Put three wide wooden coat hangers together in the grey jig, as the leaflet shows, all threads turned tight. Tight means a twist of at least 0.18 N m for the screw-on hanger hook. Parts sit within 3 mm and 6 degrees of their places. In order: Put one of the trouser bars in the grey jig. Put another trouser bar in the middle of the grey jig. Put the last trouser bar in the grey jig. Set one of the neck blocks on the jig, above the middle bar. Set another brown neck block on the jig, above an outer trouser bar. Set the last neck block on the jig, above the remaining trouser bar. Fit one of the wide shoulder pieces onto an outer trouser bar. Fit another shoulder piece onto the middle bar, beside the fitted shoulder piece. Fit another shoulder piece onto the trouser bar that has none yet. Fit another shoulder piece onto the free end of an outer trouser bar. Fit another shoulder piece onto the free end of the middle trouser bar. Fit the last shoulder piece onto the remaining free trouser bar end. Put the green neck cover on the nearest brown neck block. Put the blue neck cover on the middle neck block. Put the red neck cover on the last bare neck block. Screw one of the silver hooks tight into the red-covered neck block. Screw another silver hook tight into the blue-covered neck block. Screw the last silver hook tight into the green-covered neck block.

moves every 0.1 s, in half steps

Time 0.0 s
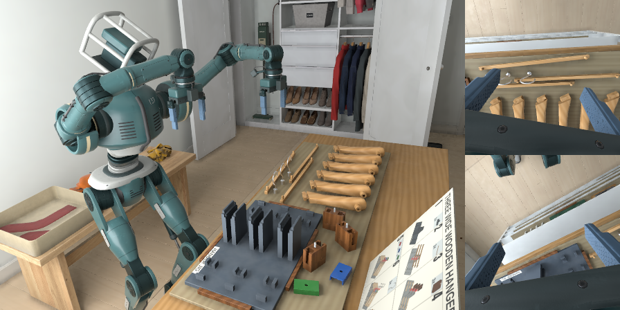C524 R459596542501600500569500572110e402555496 L537605596500600500569500572110e494556657

hold
B501501501
B503505503
B507509506
B510514508
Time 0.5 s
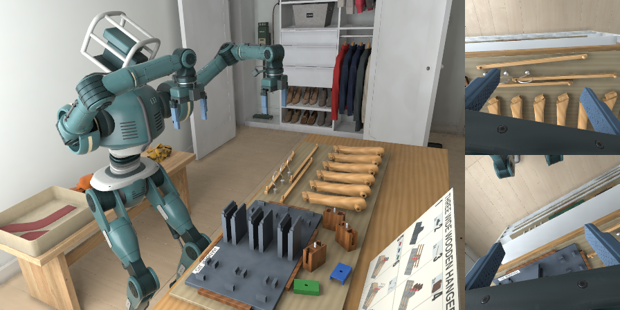C524 R462595543501600500569500573110e405555496 L539605598500600500569500573110e496556659

B513519511
B516523514
B519526516
B521529518
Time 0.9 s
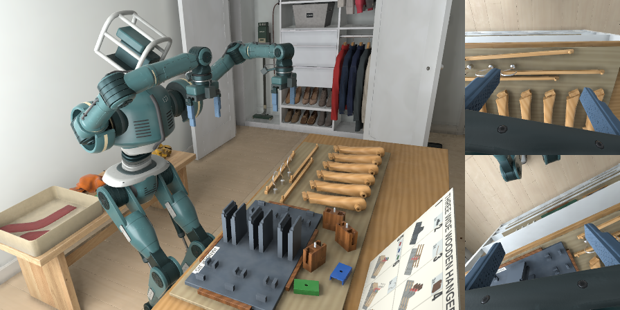C524 R475595548501600500566500575110e420555499 L550605606500600500566500575110e504556665

B522532520
B523535521
B525537522
B526538523
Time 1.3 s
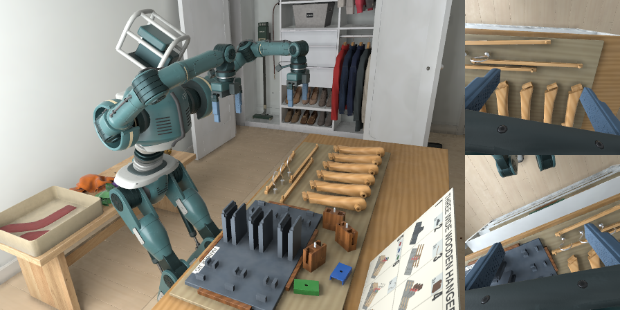C524 R495595558501600500561500579110e443555505 L567605620500600500561500579110e517556676

B526538524
B526538523
B526537523
B525536522
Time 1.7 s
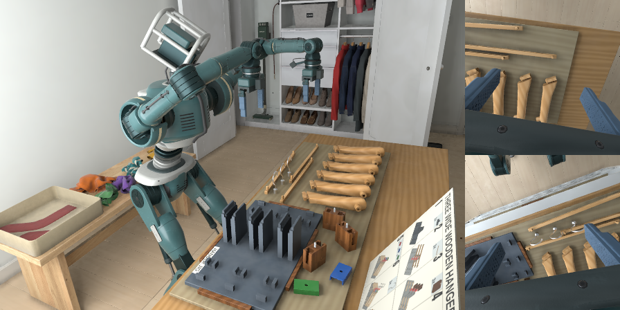C524 R517595570501600500555500583110e469555514 L584605637500600500555500583110e531556689

B524535521
B522532520
B520529518
B518526516
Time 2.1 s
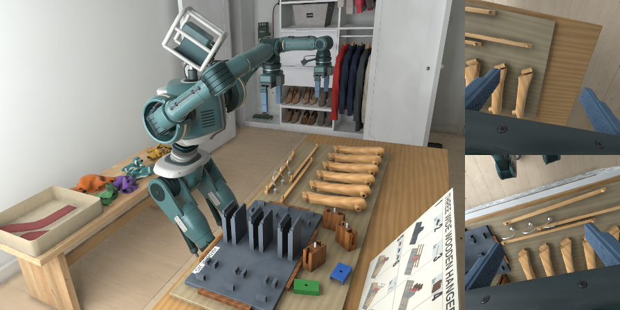C524 R533596580501600500550500586110e490555523 L596605651500600500550500586110e541556702

B516522513
B513518511
B510513508
B506509506
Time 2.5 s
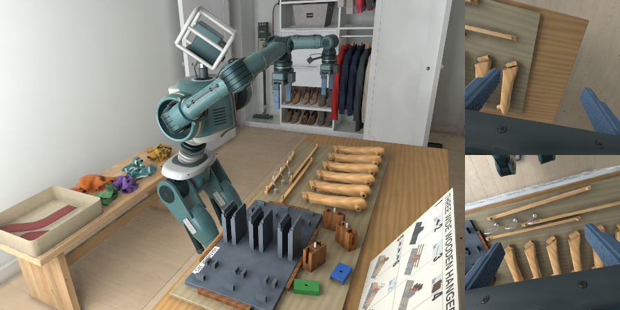C524 R545596588501600500547500588110e502555528 L606605661500600500547500588110e547556709

hold
hold
hold
hold
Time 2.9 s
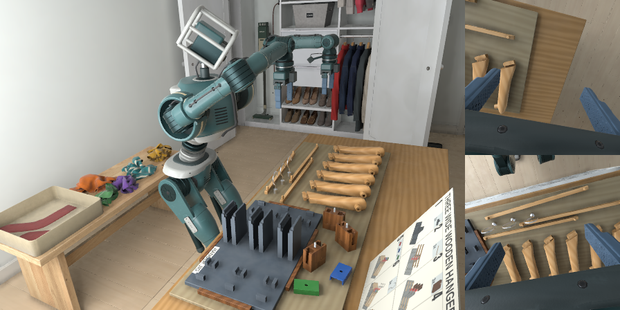C524 R546595589501600500547500589110e504555529 L606605663500600500547500589110e548556710

hold
hold
hold
R502514507503512502460
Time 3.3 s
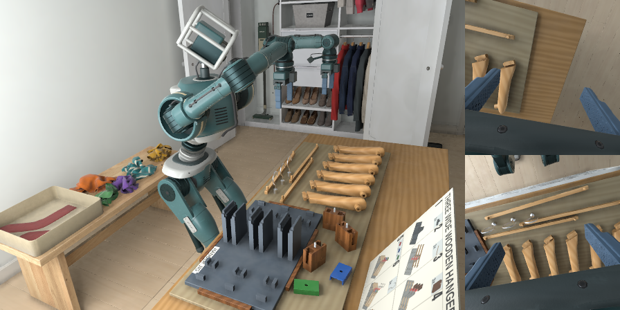C524 R546596589501600500547500589110e504555529 L606605663500600500547500588110e548556710

R507534518506528502460
R511560528512550504460
R516578539516566505460
R518586543518574506460
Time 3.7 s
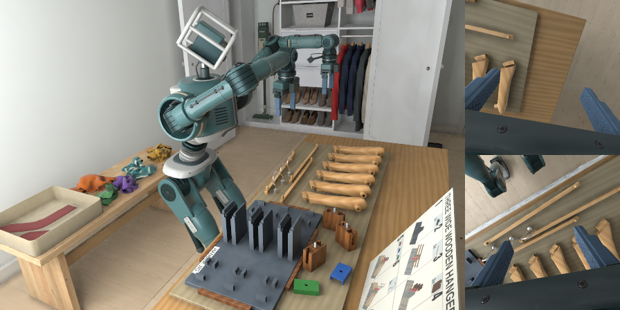C524 R548605594499600507569496572084e507559529 L606605663500600500547500588110e548556710

R518584543518574506460e516524502
R517574537516564505460e512520501
R516566532515556503462e510518503
R518572536516562505500
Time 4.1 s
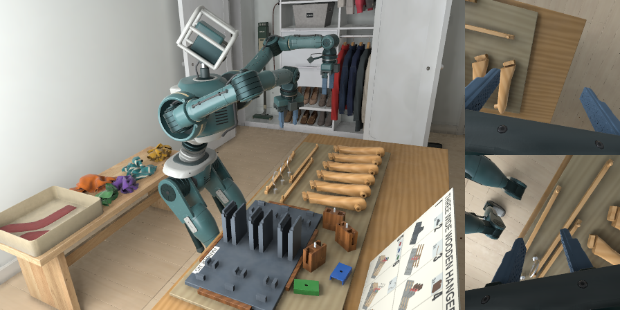C524 R553624603503598520597493524044e510564530 L606605663500600500547500589110e548556710

R520582540518572506500
R522588541519578504500
R520584540518572503500
R515566526512550504500
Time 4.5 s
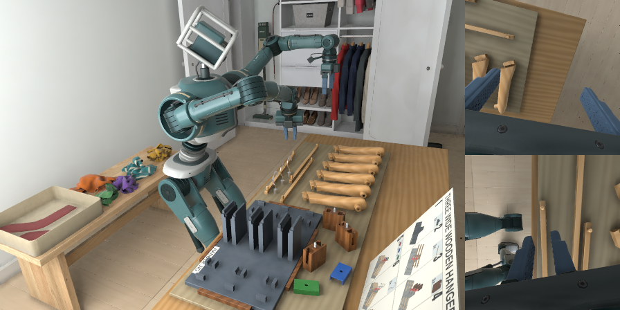C524 R557642612512595530595497470024e514569534 L606605663500600500547500588110e548556710

R508544513506526502500
R502522504503510500500
hold
R501500498
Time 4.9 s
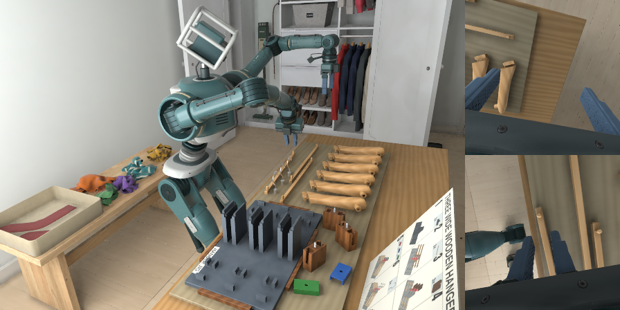C524 R558648614515594531591499459024e515570536 L606605663500600500547500588110e548556710

hold
hold
hold
R494510491489500504500
R490526480478500509500
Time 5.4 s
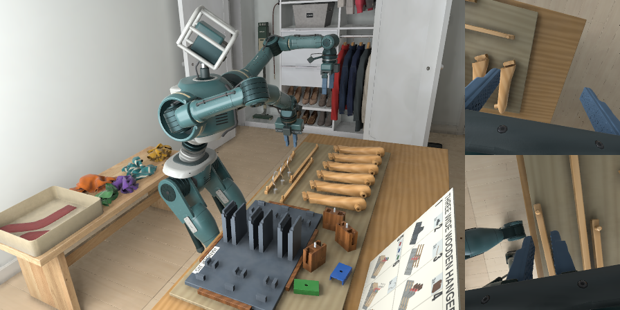C524 R557650612513596526591499459024e516570536 L606605662500600500547500588110e548556710

R483544465464500516500
R478554456456500520500
R481554466467500515500
R490548483481500509500
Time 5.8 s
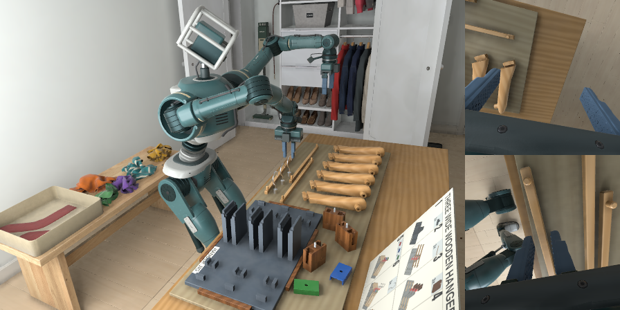C524 R554659605503600503591499459024e519571546 L606605663500600500547500589110e548556710

R496538495e509512522
R500528500498500499476
R500516500
R498504499500500500500
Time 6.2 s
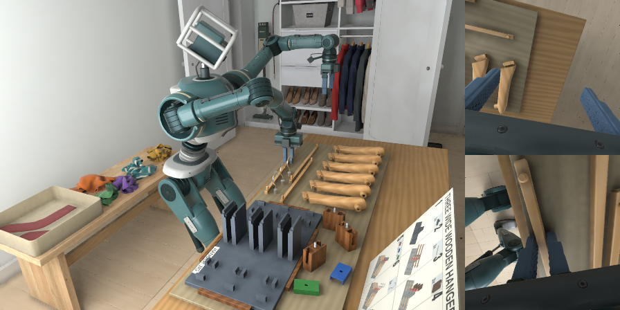C524 R554666605502600499591498459012e520574549 L606605663500600500547500589110e548556710

R500500500
hold
hold
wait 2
R500484500
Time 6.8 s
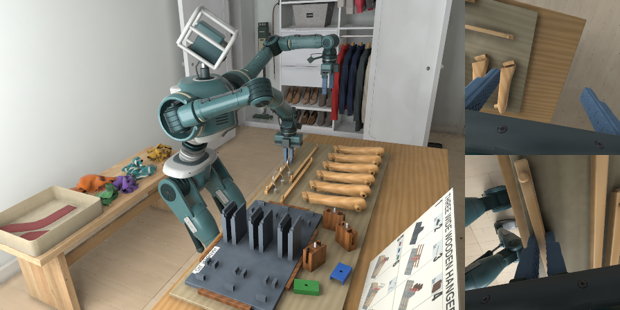C524 R554666605502600499591498459011e520574549 L606605663500600500547500589110e548556710

R498466496
R491450481
R484442464
R475436437
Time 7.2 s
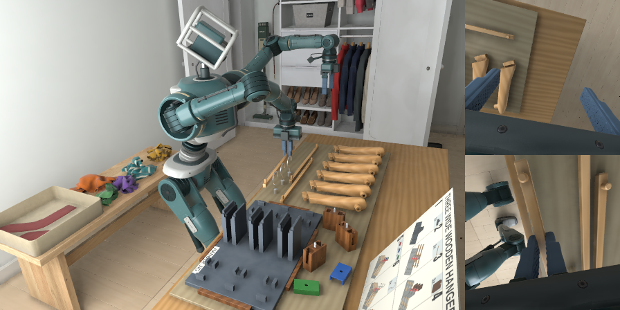C524 R552656601502600499591498459011e517567544 L606605663500600500547500589110e548556710

R464432414499502502500
R458430405
R457432404
R457436404500502503500e419464418
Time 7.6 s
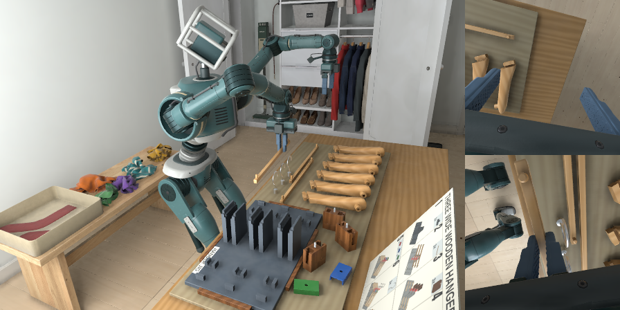C524 R542640579502600499591498458011e503558525 L606605663500600500547500588110e548556710

R456442398
R454454394499502502500
R452468390
R453482386499502502500e401512429
